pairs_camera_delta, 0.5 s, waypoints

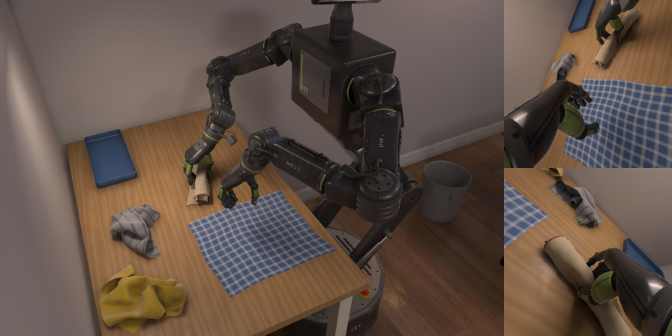R -173 31 1403, 3 80 60, -88 30 -36, 31, tips 17 23 124, 21 86 126, 3 53 127, -12 65 122, -28 85 109. L -23 89 1153, 20 82 54, 92 3 -38, 44, tips 15 -17 124, 21 -77 126, 4 -76 125, -13 -77 121, -27 -79 109. Base. Camera 1672, -4 -80 -60

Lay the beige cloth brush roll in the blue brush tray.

R: position x=-1 y=-17 z=-13 rotation rx=+0.0 ry=+0.0 rz=+0.1 grip=-25 thumb thumb_x=-1 thumb_y=+11 thumb_z=-2 index index_x=+0 index_y=-5 index_z=-1 middle middle_x=+1 middle_y=-9 middle_z=-3 ring ring_x=+0 ring_y=-2 ring_z=+0 little little_x=+0 little_y=-2 little_z=+0 | L: position x=+0 y=+0 z=+0 grip=+1 thumb thumb_x=+0 thumb_y=+0 thumb_z=+0 index index_x=+0 index_y=+0 index_z=+0 middle middle_x=+0 middle_y=+0 middle_z=+0 little little_x=+0 little_y=+0 little_z=+0 | base forward=+0 left=+0 turn_left=+0.0
